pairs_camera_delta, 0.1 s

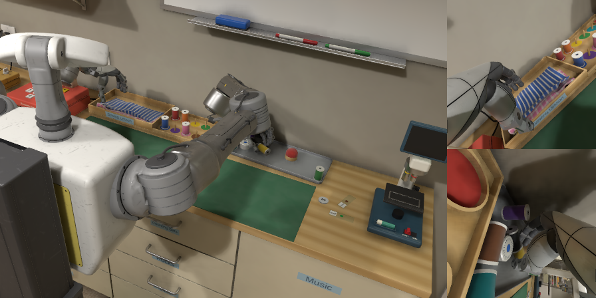R 137 -11 1502, 42 91 -2, 77 -34 54, 38, tips 14 24 134, 25 78 136, 7 77 135, -11 78 131. L -416 -207 1556, 1 76 65, -61 52 -60, 77, tips 11 -4 134, 25 -97 135, 6 -98 135, -12 -98 131. Base. Camera 851, 7 -82 -56

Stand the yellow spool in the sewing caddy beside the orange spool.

R: position x=+0 y=+3 z=+3 rotation rx=+0.0 ry=-0.1 rz=+0.0 grip=+1 thumb thumb_x=+0 thumb_y=+0 thumb_z=+0 middle middle_x=+0 middle_y=-1 middle_z=+0 ring ring_x=+0 ring_y=+0 ring_z=+0 | L: position x=+0 y=+0 z=+0 grip=-1 thumb thumb_x=+0 thumb_y=-1 thumb_z=-1 index index_x=+0 index_y=+0 index_z=+0 middle middle_x=+0 middle_y=+0 middle_z=+0 ring ring_x=+0 ring_y=+0 ring_z=+0 | base forward=+0 left=+0 turn_left=+0.0
